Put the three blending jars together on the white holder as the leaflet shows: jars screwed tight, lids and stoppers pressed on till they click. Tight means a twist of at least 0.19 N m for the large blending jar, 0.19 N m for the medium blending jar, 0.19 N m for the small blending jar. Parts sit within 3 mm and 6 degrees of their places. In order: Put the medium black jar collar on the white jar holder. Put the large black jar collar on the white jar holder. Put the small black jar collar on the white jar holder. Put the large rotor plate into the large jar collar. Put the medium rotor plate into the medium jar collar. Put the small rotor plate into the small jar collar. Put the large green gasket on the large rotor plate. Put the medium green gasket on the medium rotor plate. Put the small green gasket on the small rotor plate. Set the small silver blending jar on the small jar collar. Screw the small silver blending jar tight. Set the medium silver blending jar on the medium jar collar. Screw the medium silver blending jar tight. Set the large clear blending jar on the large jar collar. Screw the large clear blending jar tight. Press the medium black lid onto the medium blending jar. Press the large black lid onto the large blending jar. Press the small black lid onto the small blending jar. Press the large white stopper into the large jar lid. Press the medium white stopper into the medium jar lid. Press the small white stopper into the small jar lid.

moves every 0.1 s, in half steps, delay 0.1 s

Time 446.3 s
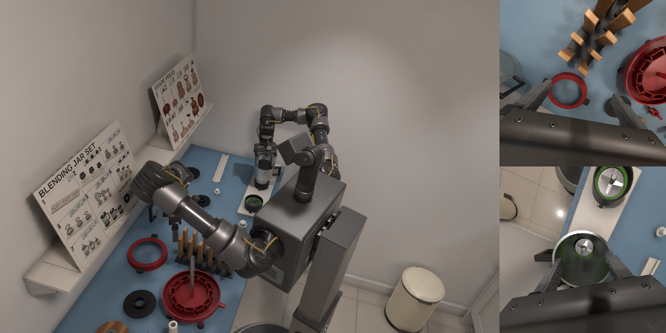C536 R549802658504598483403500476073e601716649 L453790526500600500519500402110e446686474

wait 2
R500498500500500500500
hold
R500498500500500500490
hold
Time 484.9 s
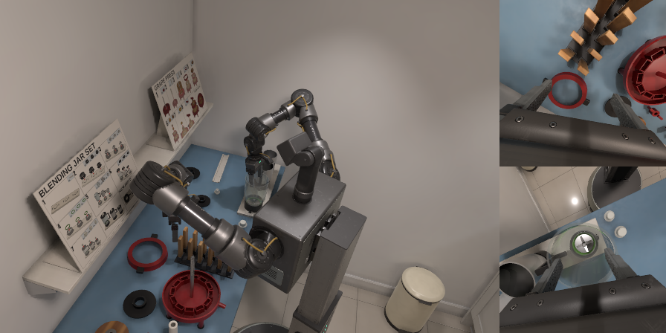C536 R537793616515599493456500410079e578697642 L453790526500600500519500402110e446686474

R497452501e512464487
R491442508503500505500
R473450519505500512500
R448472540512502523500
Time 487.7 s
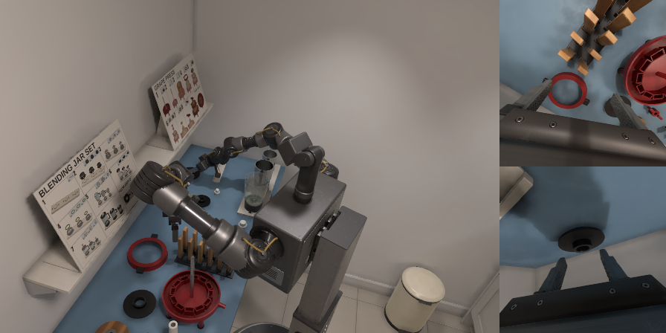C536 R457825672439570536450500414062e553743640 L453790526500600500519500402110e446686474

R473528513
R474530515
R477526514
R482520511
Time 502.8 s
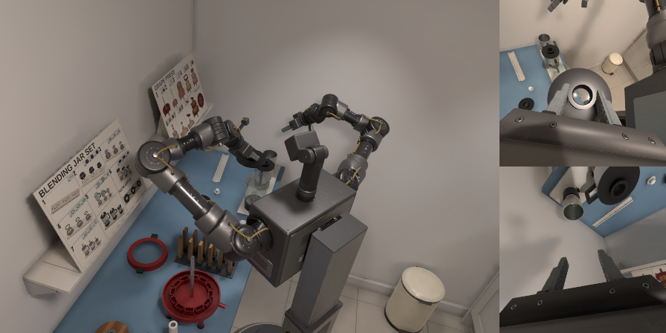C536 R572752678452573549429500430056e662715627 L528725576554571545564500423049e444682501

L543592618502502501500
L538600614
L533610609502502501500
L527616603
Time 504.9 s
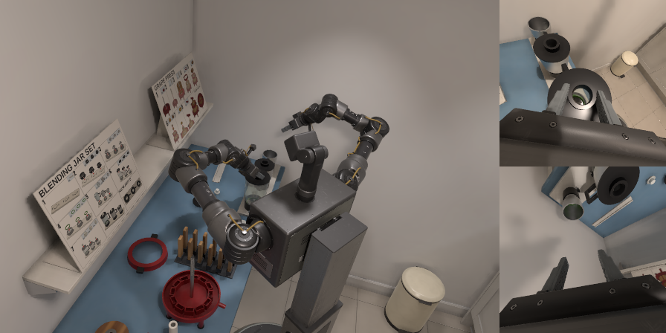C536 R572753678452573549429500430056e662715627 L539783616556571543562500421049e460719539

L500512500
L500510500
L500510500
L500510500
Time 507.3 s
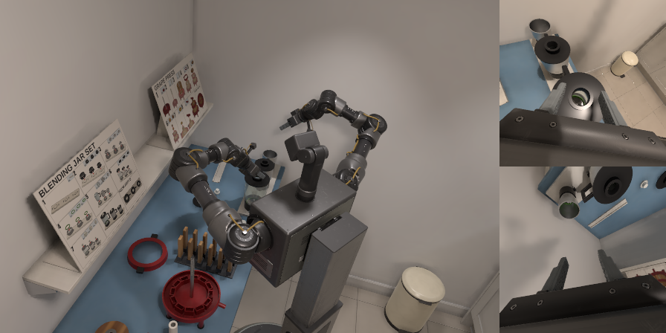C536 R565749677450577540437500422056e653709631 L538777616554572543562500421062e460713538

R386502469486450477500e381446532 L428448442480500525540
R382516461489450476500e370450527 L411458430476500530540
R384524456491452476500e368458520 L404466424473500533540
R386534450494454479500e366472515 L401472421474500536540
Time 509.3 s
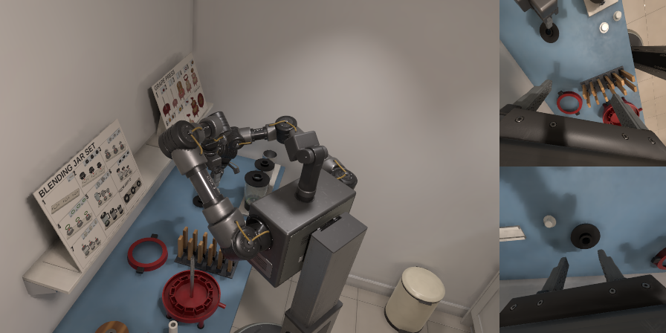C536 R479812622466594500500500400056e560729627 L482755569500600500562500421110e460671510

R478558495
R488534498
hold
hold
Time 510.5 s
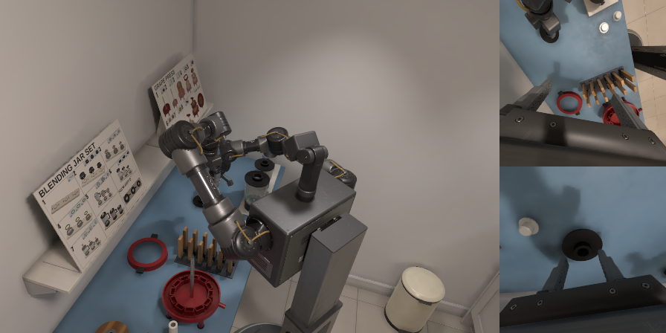C536 R474827620466594500500500400056e555740623 L482755569500600500562500421110e460671510

R489530501502500501500
R492522500 L500500500
R496516499500500500460
R498506499500500500460
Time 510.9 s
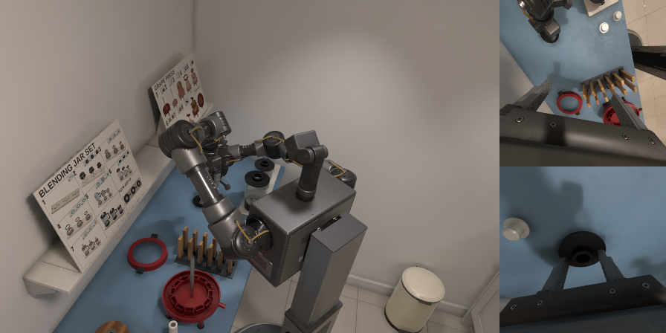C536 R472832620466594500500500400056e552742620 L482755569500600500562500421110e460671510

R500502500500500500460
R500500500500500500460
R500500500500500500490
R500500500500500500490
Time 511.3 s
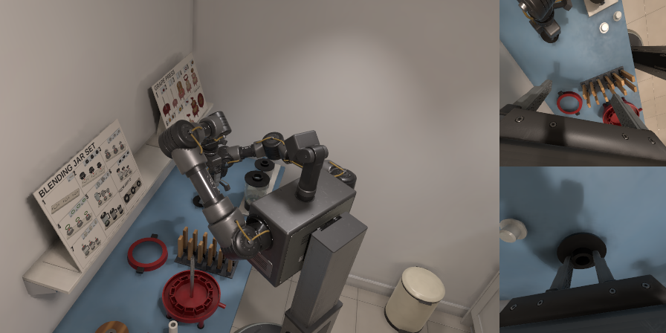C536 R472833621466594500500500400037e552742620 L482755569500600500562500421110e460671510

R500488500500500500490
R501470503
R508448521500504500500
R522438551500510500500
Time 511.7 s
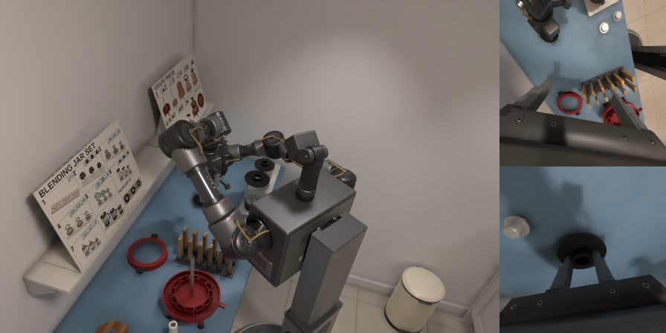C536 R472828622466594500499500400037e553739621 L482755569500600500562500421110e460671510

R539434583500516500500
R557438608500522500500
R570444618500524500500e565462541
R582450622500526500500e570464538
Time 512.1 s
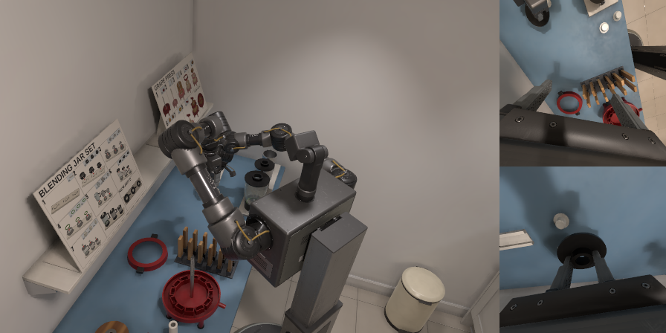C536 R481817640466594505486500401037e563732629 L482755569500600500562500421110e460671510

R589452618500528500500e576464538
R595454611500528500500
R601458607501528498500
R608458603501528498500
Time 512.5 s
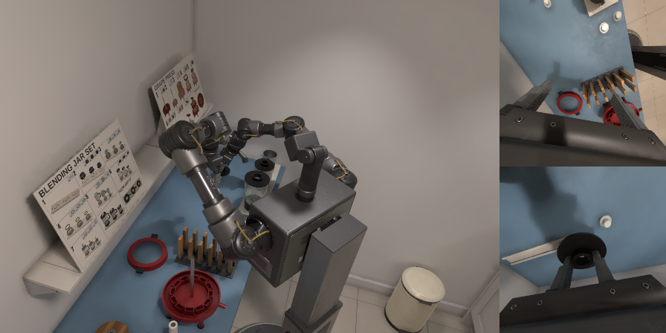C536 R498808662467594511469500405037e577726636 L482755569500600500562500421110e460671510

R613462596500530500500
R618462591500530500500e590476522
R623466584500528500500e587476517
R630466580500528500500e590478513
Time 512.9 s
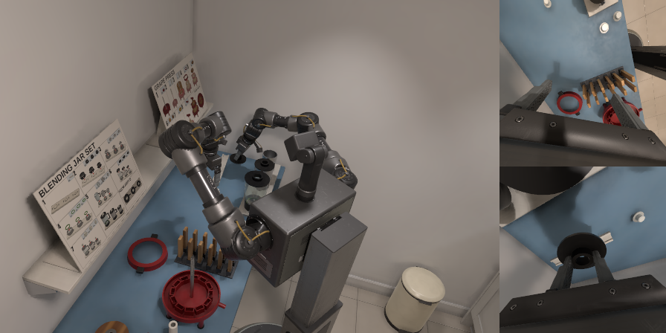C536 R520801680470594517451500413037e594722640 L482755569500600500562500421110e460671510

R633470571500528500500e591482510
R635476563501528498500
R628484552501526498500
R617494541500524500500
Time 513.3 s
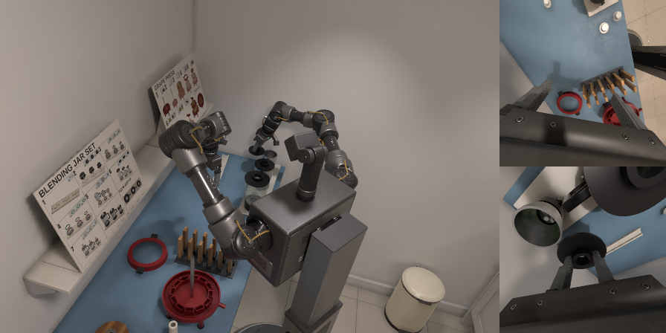C536 R545796694474594522436500423037e611720642 L482755569500600500562500421110e460671510

R590506526500518500500
R561520513500512500500
R534522506
R514514502
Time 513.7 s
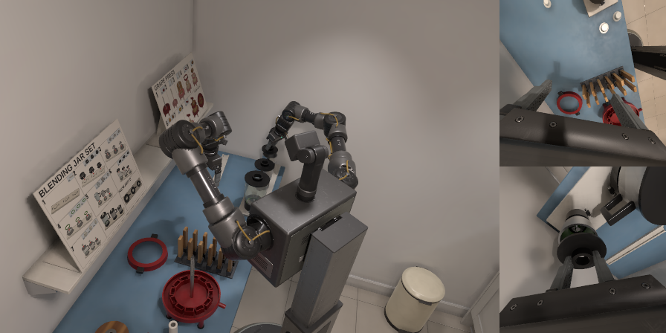C536 R559799698476594524429500429037e621722642 L482755569500600500562500421110e460671510

hold
hold
hold
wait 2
R499504497
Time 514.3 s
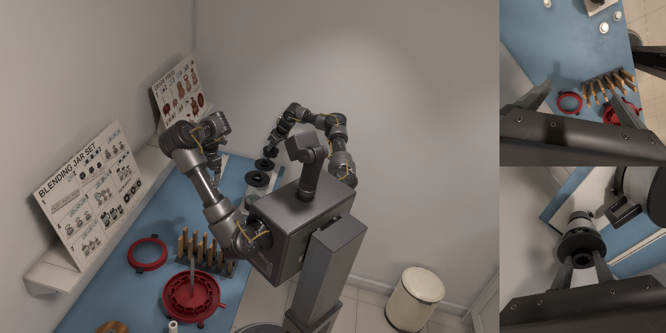C536 R559799698476594524429500429037e622722642 L482755569500600500562500421110e460671510

R497508495
R499514496
R501516498
R500518500
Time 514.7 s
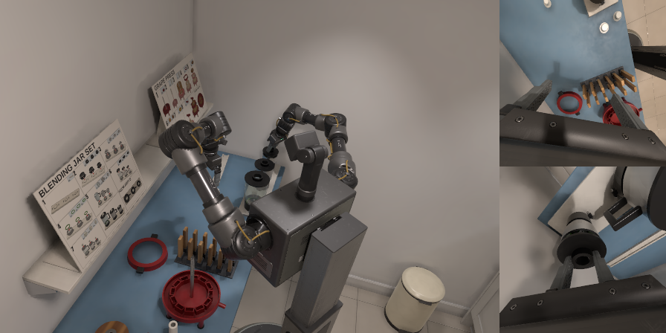C536 R559801697476594524429500429037e622724642 L482755569500600500562500421110e460671510

R500516500
R498512499
R501510498
R500508500
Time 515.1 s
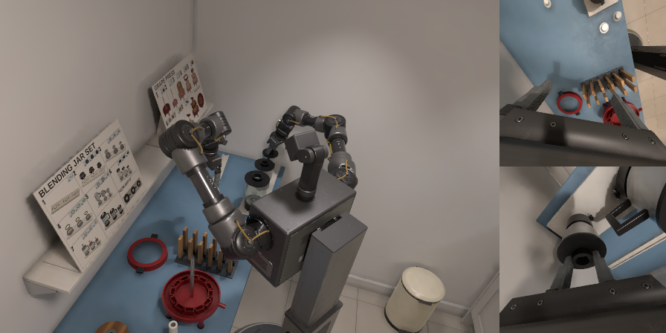C536 R559804697476594524429500429037e621725642 L482755569500600500562500421110e460671510

R500510500
R500514500
R500516500
R500518500
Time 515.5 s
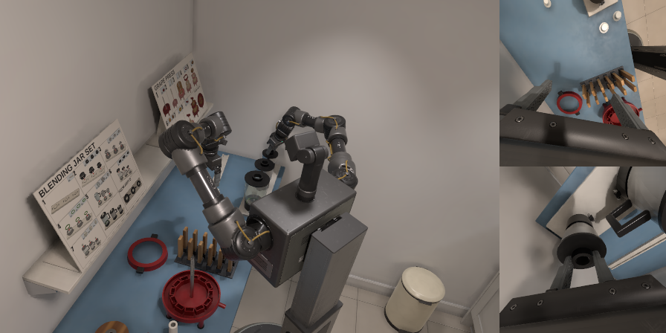C536 R559805697476594525429500429037e621726642 L482755569500600501562501421110e460671510

R500520500
hold
hold
R501508498
R501500498498500499513
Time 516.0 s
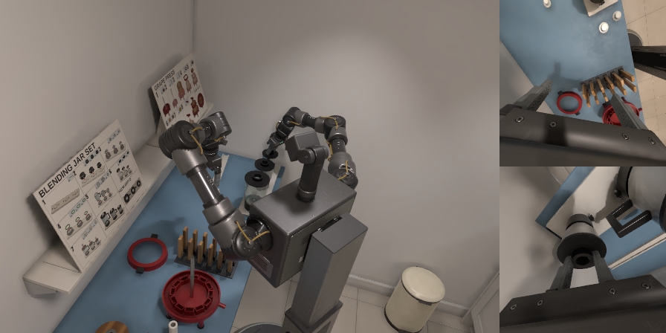C536 R559805697475594525429500429037e622726642 L482755568500600501562501421110e460671510

hold
R501498498
hold
R501494498 L497498495
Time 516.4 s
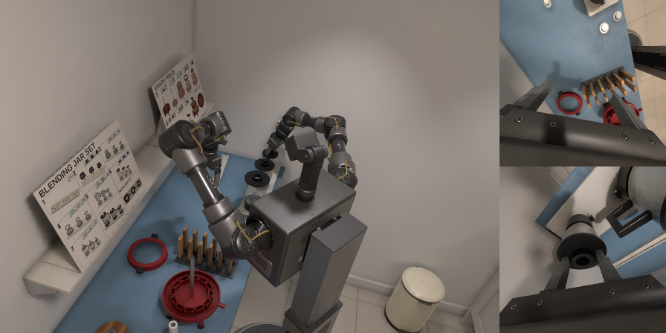C536 R559805697476594524429500429050e622726642 L482755569500600500562500421110e460671510

R500478500e501482498 L483496486
R499458497e499468497 L465492472498500499500
R491440481499494497500e501464496 L443496455
R481434454497486495500e499462496 L430502443
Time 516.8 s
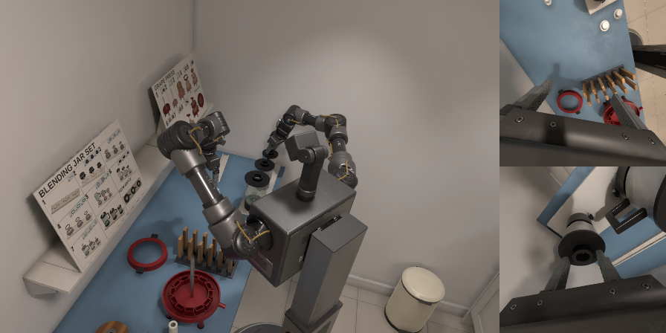C536 R559800697476594524430500429050e622721642 L478754566500600500562500421110e457670505

R466438422494476492500e495460494 L436506449
R457444396491468489497e489460495 L451504462
R450452378490462486500e479454493 L473502479
R451460374490460486500e469446490
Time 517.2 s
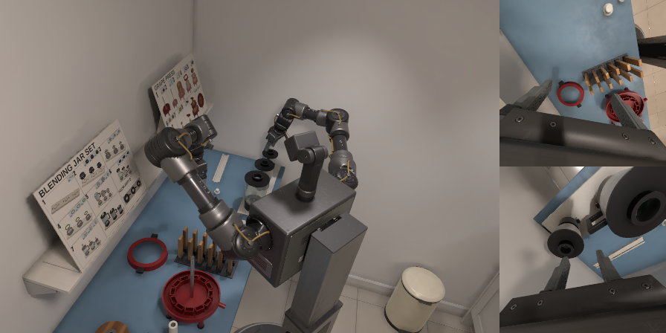C536 R553788681478596517442501418049e621713641 L467755557501600500562500421110e451671497

R450466371490458486500e460438488 L500500500
R449468367490458484500e450436485
R448470364493458483500e440440483
R448474364495458484500e429438478
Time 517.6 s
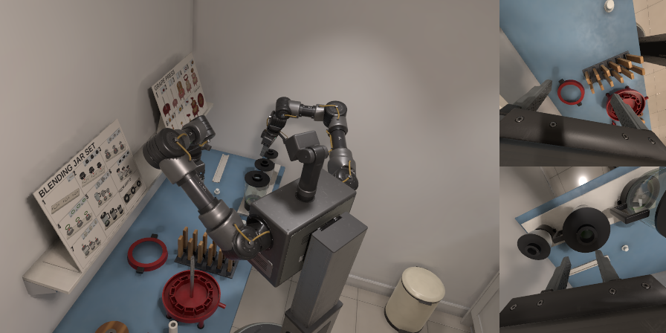C536 R544782657484598507466501406047e612702638 L467755557500600500562500421110e451671497

R448478364495458484500e422442474
R449482367495458484500e415450471
R450488365495458482500e405462470
R451492368497458482500e399470467
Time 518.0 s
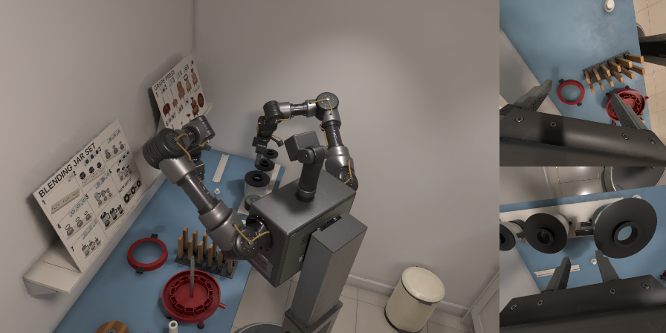C536 R535777632493600502492501400047e597692632 L466755556500600500562499421110e451671497

R451502368499458483500e391476460
R453512368501458484500e386472448
R456528371501458484500e380474435
R461544377503458484500
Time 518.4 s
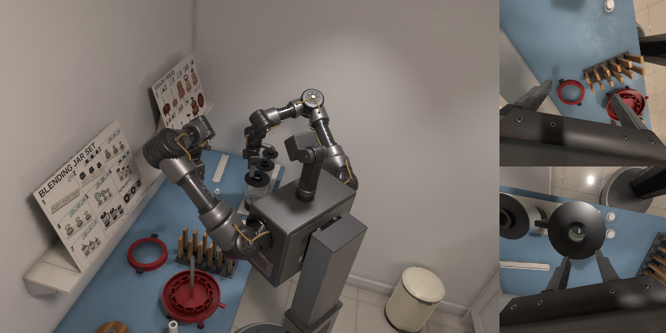C536 R526778607504600502520501402047e575687622 L466755557500600500562499421110e451671497

R471572392503462484500
R477596411504466489500
R490620436503474490500
R500628460502482494500
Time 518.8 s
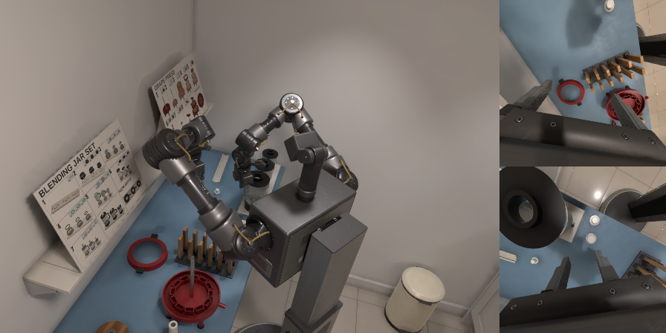C536 R521793587513599507543501410047e554696613 L466755556500600500562500421110e451671497

R508616480501490496500
R511596493500494500500
R510578501
R510568501500498500500
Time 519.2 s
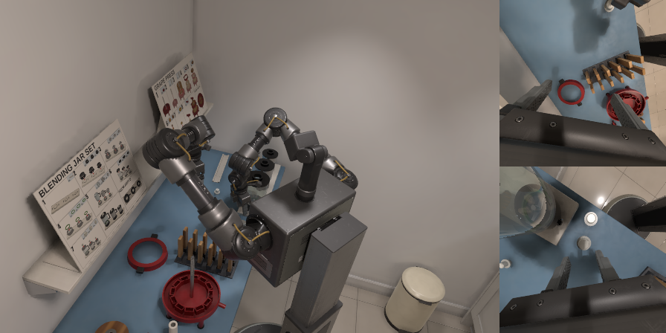C536 R522814583515599509550500413047e547711613 L466755557500600500562500421110e451671497

R506544500
hold
hold
hold
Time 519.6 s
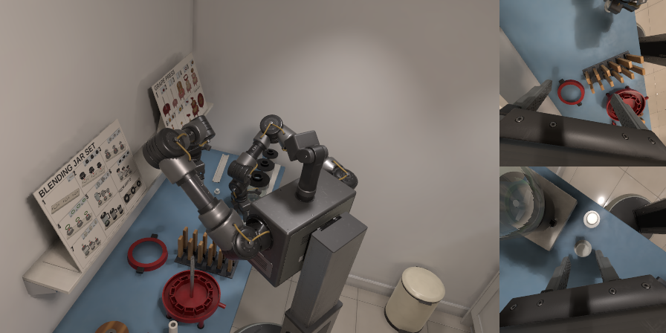C536 R523822583515598509550500413047e546716613 L466755557500600500562500421110e451671497

hold
hold
R501510503
R503522503
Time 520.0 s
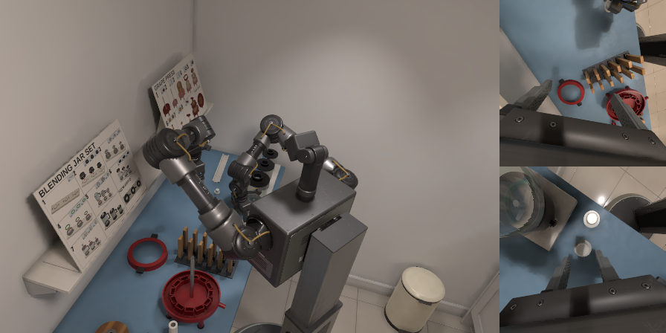C536 R524821583515598509550500413047e546716613 L466755557500600500562500421110e451671497

R507534504
R508538502
R508540502
R505536504
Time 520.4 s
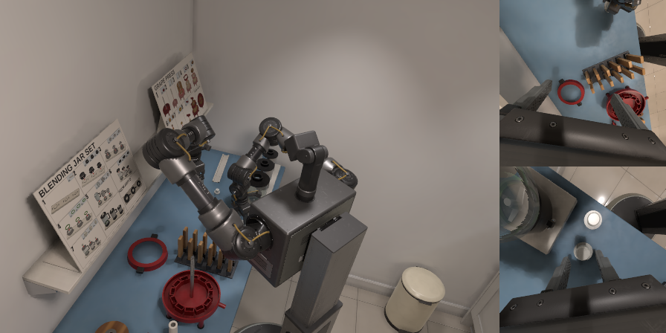C536 R525828584515598509550500413047e545722614 L466755557500600500562500421110e451671497

R503528503
R504520501499500502460
R504512499500500500460
R502504501500500500460
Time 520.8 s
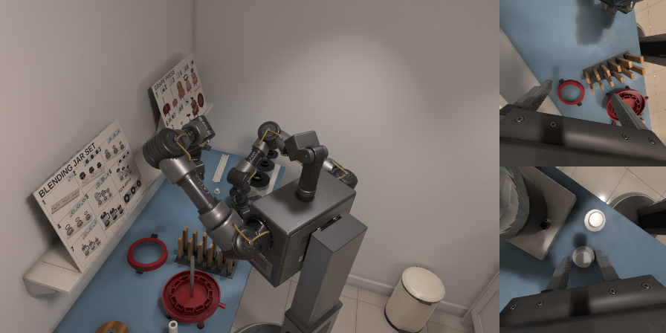C536 R525833584515599508550500413037e546726615 L466755556500600500562500421110e451671497

R500500500500500500470
R500496500
R500480500
R499456502e503458497
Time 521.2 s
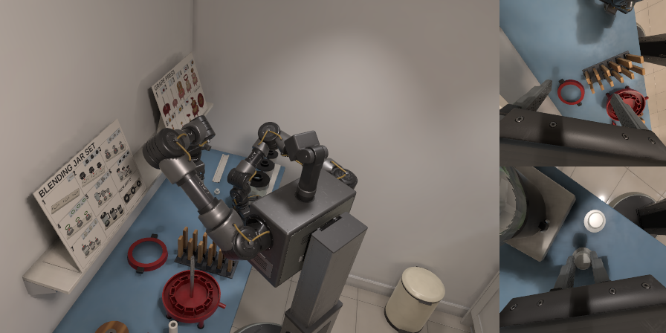C536 R525833584515599508550500413028e546725615 L466755557500600500562500421110e451671497

R499424502
R502398501
R503378503
R505366510
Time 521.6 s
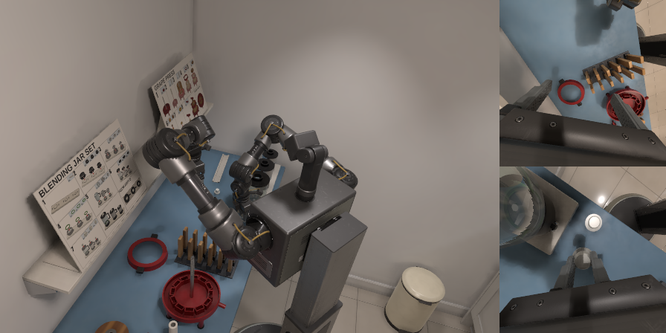C536 R525818585514599509550500413028e549711615 L466755557500600500562500421110e451671497

R509360519e555386498
R513360527
R519366539
R523370553
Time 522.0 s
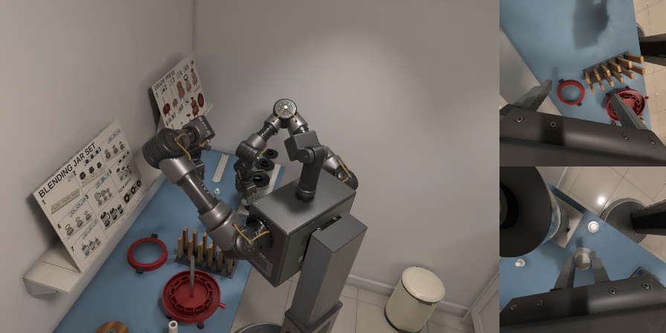C536 R527792589514599509550500413028e561690615 L466755556500600500562499421110e451671497

R532386573e590408494
R536406587e589418490
R539434590
R537462583
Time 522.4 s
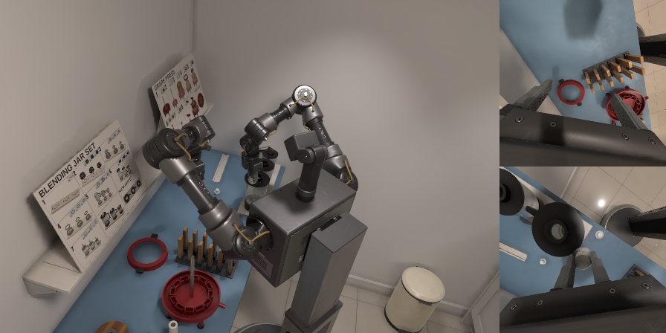C536 R533771603515599508550500413028e578676615 L466755557500600500562500421110e451671497

R531500568
R521530553
R512544529
R503540511
